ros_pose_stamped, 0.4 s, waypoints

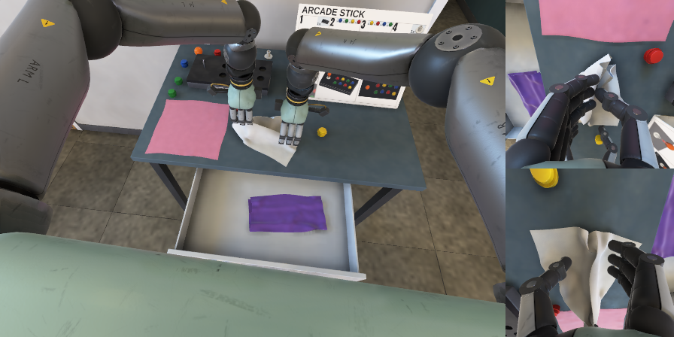R 632 -40 853, 1 1 -100, -100 0 -1, 56, tips 0 -38 145, 23 36 147, 0 36 147, -23 36 147. L 625 109 895, 0 0 -100, 100 -1 0, 0, tips 0 17 143, 23 5 144, 0 0 146, -23 5 144. Base. Head 8 60. Camera 123 10 1476, 49 7 -87, 14 -99 0
right_pose: {position: {x: 0.6315, y: -0.0402, z: 0.8527}, orientation: {x: -0.708, y: 0.706, z: 0.001, w: 0.005}}
right_gripper: {position: 0.0560}
right_thumb: {thumb_x: 0.0000, thumb_y: -0.0377, thumb_z: 0.1448}
right_index: {index_x: 0.0230, index_y: 0.0359, index_z: 0.1467}
right_middle: {middle_x: 0.0000, middle_y: 0.0360, middle_z: 0.1467}
right_ring: {ring_x: -0.0230, ring_y: 0.0359, ring_z: 0.1468}
left_pose: {position: {x: 0.6252, y: 0.1090, z: 0.8947}, orientation: {x: -0.709, y: -0.705, z: 0.002, w: 0.001}}
left_gripper: {position: 0.0000}
left_thumb: {thumb_x: 0.0000, thumb_y: 0.0169, thumb_z: 0.1432}
left_index: {index_x: 0.0230, index_y: 0.0046, index_z: 0.1444}
left_middle: {middle_x: 0.0000, middle_y: 0.0003, middle_z: 0.1463}
left_ring: {ring_x: -0.0230, ring_y: 0.0050, ring_z: 0.1443}
base: {forward: 0.0000, left: 0.0000, turn_left: 0.000}
head: {pan: 0.139, tilt: 1.045}

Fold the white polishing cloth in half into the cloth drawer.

right_pose: {position: {x: 0.6265, y: -0.0355, z: 0.8267}, orientation: {x: -0.705, y: 0.709, z: 0.001, w: 0.005}}
right_gripper: {position: 0.0420}
right_thumb: {thumb_x: 0.0000, thumb_y: -0.0303, thumb_z: 0.1448}
right_index: {index_x: 0.0230, index_y: 0.0282, index_z: 0.1468}
right_middle: {middle_x: 0.0000, middle_y: 0.0283, middle_z: 0.1468}
right_ring: {ring_x: -0.0230, ring_y: 0.0282, ring_z: 0.1468}
left_pose: {position: {x: 0.6252, y: 0.1091, z: 0.8946}, orientation: {x: -0.712, y: -0.702, z: 0.002, w: 0.002}}
left_thumb: {thumb_x: 0.0000, thumb_y: 0.0127, thumb_z: 0.1418}
left_index: {index_x: 0.0230, index_y: 0.0040, index_z: 0.1443}
left_middle: {middle_x: 0.0000, middle_y: 0.0053, middle_z: 0.1439}
left_ring: {ring_x: -0.0230, ring_y: 0.0049, ring_z: 0.1440}
head: {pan: 0.137, tilt: 1.042}
